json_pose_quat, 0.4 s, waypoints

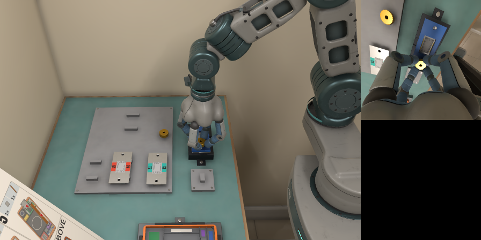R 376 -193 62, 0 0 -100, -91 42 0, 21, tips 0 -21 156, 20 0 156, 0 20 156, -20 0 156. Base. Camera 429 483 761, 0 -74 -68, -100 0 -1
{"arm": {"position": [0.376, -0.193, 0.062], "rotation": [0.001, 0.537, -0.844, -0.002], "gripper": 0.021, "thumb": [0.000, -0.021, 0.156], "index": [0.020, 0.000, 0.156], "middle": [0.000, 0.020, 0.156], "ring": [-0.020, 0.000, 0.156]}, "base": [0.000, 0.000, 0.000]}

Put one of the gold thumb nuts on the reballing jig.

{"arm": {"position": [0.376, -0.193, 0.054], "rotation": [0.001, 0.536, -0.844, -0.002], "gripper": 0.007, "thumb": [0.000, -0.017, 0.154], "index": [0.013, 0.000, 0.153], "middle": [0.000, 0.013, 0.153], "ring": [-0.014, 0.000, 0.153]}}
